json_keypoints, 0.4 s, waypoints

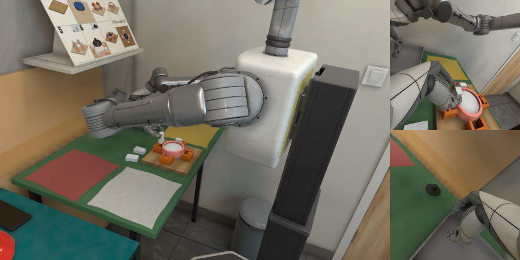R 745 -248 88, 0 1 -100, 91 41 0, 40, tips 14 23 134, 26 79 135, 6 79 135, -11 43 72. L 508 -120 102, -81 -14 -57, -16 99 -2, 8, tips 16 -34 134, 17 -68 135, 7 -49 68, -11 -46 60. Base. Camera -118 771 696, 40 -79 -46, -86 -50 10
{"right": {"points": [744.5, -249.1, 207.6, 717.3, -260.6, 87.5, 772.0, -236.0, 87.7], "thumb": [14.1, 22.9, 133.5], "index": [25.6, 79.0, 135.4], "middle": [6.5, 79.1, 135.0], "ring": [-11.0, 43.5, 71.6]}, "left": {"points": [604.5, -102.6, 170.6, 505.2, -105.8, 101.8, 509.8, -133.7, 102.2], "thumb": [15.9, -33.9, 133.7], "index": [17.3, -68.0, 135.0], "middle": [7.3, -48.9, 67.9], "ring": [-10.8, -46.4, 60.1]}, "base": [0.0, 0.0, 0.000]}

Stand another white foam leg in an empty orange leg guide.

{"right": {"points": [744.4, -249.1, 207.5, 717.2, -260.7, 87.4, 771.9, -236.0, 87.6], "thumb": [14.3, 23.5, 133.6], "index": [25.6, 79.3, 135.3], "ring": [-11.1, 43.5, 71.7]}, "left": {"points": [605.0, -102.6, 167.4, 506.4, -109.9, 98.7, 509.7, -129.6, 99.0], "thumb": [15.3, -43.2, 130.9], "index": [18.5, -58.9, 132.6], "middle": [7.3, -49.0, 68.0], "ring": [-10.7, -45.6, 60.7]}, "base": [0.1, -0.1, 0.000]}
